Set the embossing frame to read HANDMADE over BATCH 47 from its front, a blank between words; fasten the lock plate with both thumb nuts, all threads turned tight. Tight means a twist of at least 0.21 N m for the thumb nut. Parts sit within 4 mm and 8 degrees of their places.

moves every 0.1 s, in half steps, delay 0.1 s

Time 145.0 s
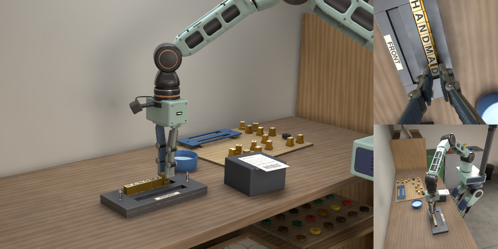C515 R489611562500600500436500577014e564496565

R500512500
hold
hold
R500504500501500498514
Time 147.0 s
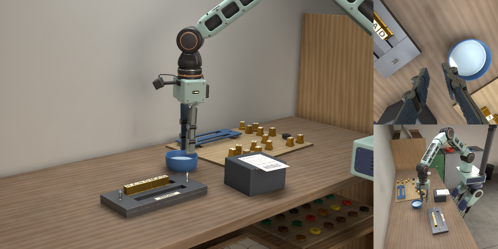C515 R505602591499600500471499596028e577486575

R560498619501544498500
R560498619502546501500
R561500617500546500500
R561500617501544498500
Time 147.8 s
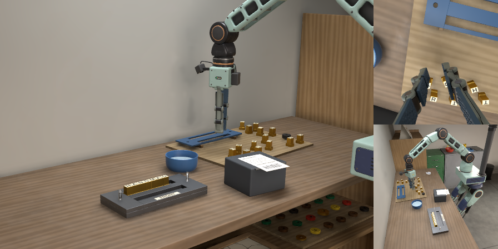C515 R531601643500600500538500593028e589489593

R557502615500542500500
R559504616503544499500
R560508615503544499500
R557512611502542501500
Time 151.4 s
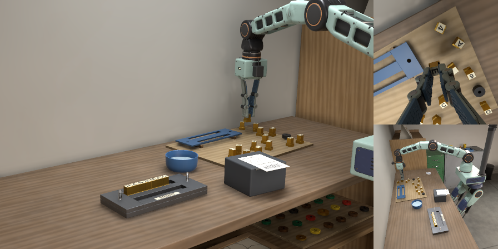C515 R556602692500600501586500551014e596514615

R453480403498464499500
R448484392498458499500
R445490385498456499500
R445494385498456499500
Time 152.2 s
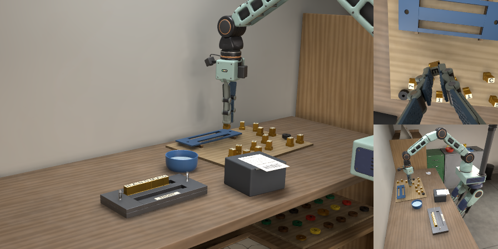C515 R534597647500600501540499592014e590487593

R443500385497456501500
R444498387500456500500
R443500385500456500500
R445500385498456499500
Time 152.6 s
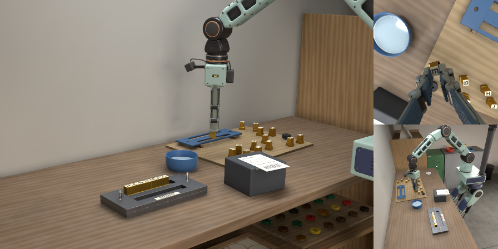C515 R523597625500600500512500599014e587483584

R446500388498456499500
R443502385497456501500
R446508386499456502500
R448510392499458502500
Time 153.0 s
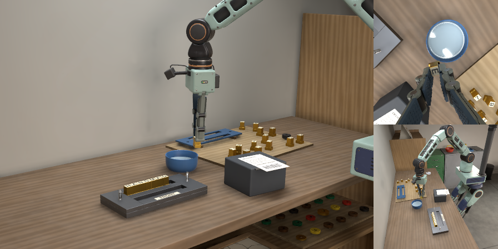C515 R511598600501600501478500597014e581483576

R450512397500460500500
R458514413500466500500
R465516430499472502500
R474516446499478502500
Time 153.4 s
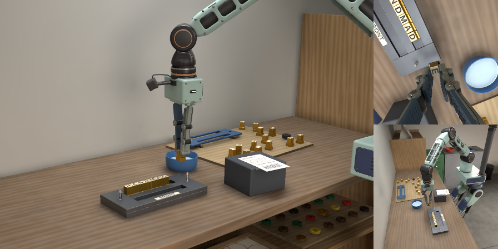C515 R499600574501600501446500584014e573486569

R483516464499486502500
R490520477500492500500
R494528490
R499536497
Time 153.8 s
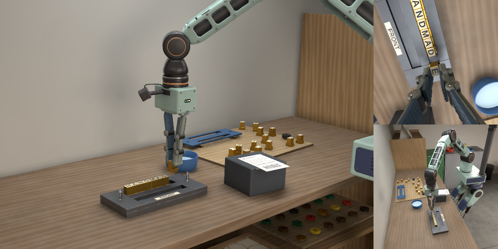C515 R494604566500600501436500577014e569490566

R501526503
hold
hold
hold
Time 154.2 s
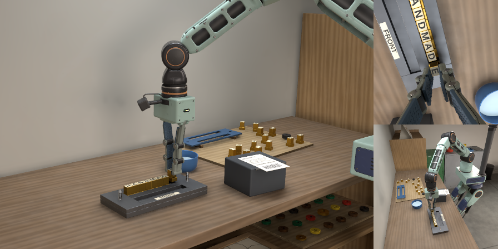C515 R494610565500600500436500577014e567492566

hold
R497500496
R493500492500498500500
R495504493
R497508496
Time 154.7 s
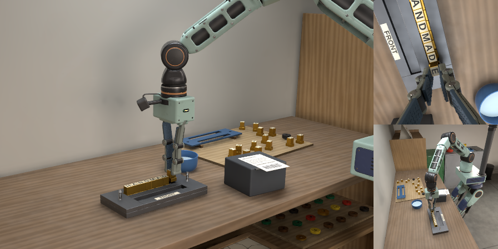C515 R493610565500600500436500577014e567493566

R500510500
R500510500
R500512500
R500510500
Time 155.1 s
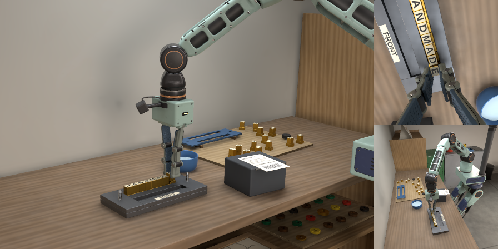C515 R493612564500600501436500577014e566494566

R500508500
hold
hold
R500500500
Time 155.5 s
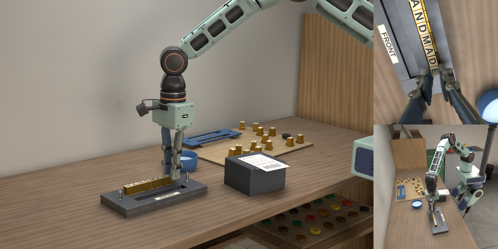C515 R493613564500600500436500577014e566495566

hold
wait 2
R500500500500500500514
hold
hold
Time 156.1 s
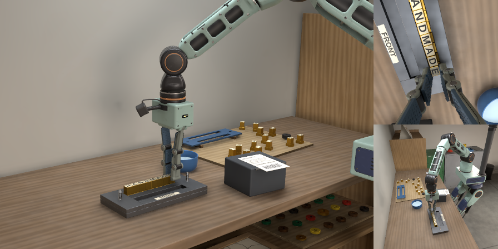C515 R493613564500600500436500577021e566495566

hold
hold
R500484500
R500464500
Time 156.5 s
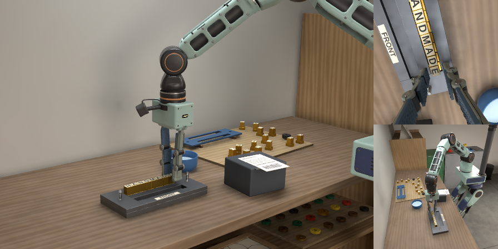C515 R493613564500600500436500577028e566495566

R508458511500504500500
R517468524500510500500
R534476552500520500500
R549478575498528499500
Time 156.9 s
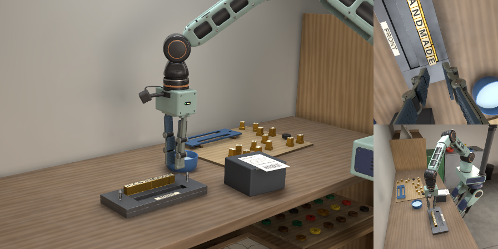C515 R496605568500600501440499580028e569490566

R561482595498534499500
R569490606500540500500
R571496609500540500500
R575498611501542498500
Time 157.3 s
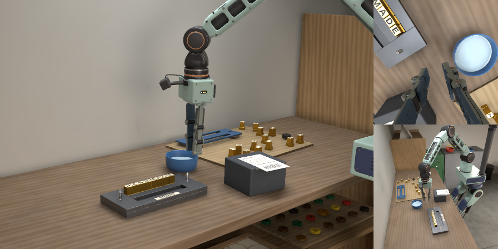C515 R507602586499600500460500592028e579483573

R573500610501542498500
R571500609500540500500
R573502610500540500500
R571506609501540498500
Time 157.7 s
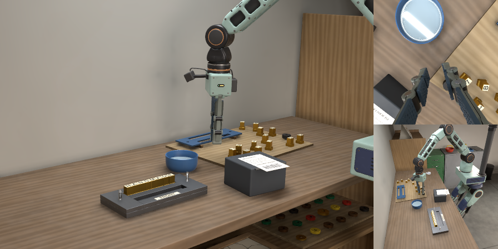C515 R526602613500600500494500600028e588480581

R567514600501538498500
R558522587500532500500
R545528566500524500500
R527532543501516498500
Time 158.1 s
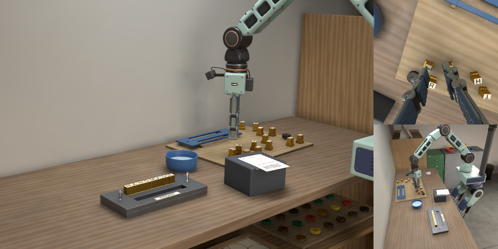C515 R540605634500600500521500598028e593482589

R510522519503508499500
R503508504
hold
hold
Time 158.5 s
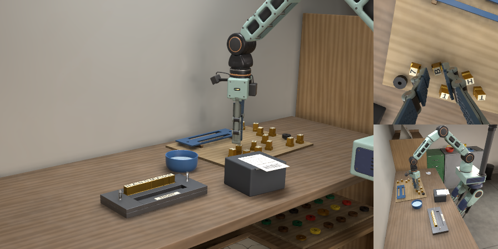C515 R542609638500600500526500597028e593485592

R499512502500498500500
R501524503
R501528503500498500500
R502524501500498500479
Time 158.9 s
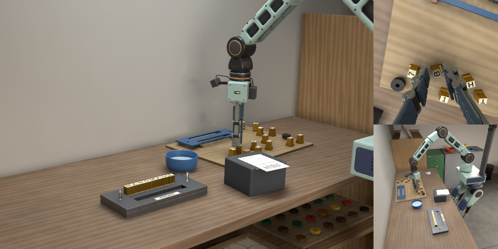C515 R542612638500600500525500597028e592486593

R500514500
R500506500
hold
hold
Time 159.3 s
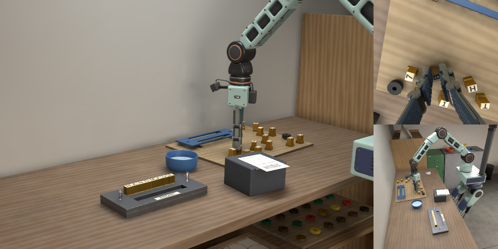C515 R542615638500600500524500597014e592488594

hold
R500496500
R500470500
R498444499500502500500
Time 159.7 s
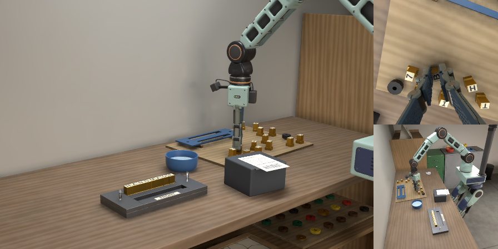C515 R542614638500600500524500597014e592488594

R494442490500506500500
R486456479500512500500
R476468460498524499500
R463472442500536500500
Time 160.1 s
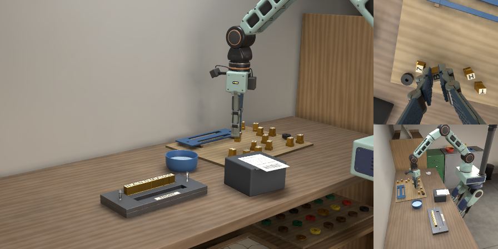C515 R540603635500600501531500595014e594482590

R449474421500548500500
R435476403500560500500
R433486395501564498500
R429492389500568500500
